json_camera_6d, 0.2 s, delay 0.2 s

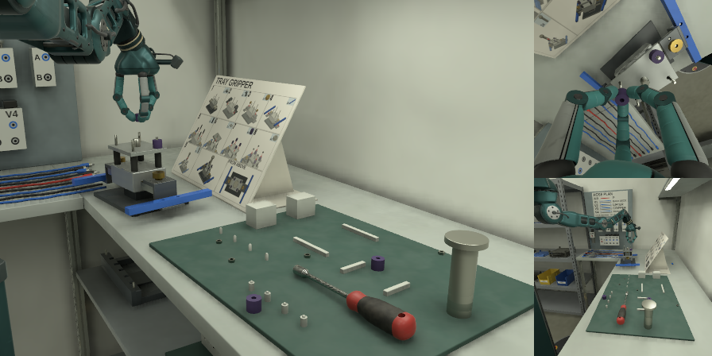R -293 -145 1201, 0 97 24, -51 21 -83, 15, tips 0 -17 152, 13 7 152, -13 8 152. Base. Camera 361, 0 -97 -26
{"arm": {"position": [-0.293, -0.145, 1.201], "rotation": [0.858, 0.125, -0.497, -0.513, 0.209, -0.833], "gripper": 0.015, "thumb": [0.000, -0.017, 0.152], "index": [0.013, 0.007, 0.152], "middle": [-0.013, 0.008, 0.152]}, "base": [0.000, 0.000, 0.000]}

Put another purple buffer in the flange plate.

{"arm": {"position": [-0.297, -0.147, 1.207], "rotation": [0.861, 0.132, -0.492, -0.509, 0.224, -0.831], "gripper": 0.000, "thumb": [0.000, -0.008, 0.147], "index": [0.000, 0.003, 0.146], "middle": [0.001, 0.003, 0.145]}, "base": [0.000, 0.000, -0.001]}
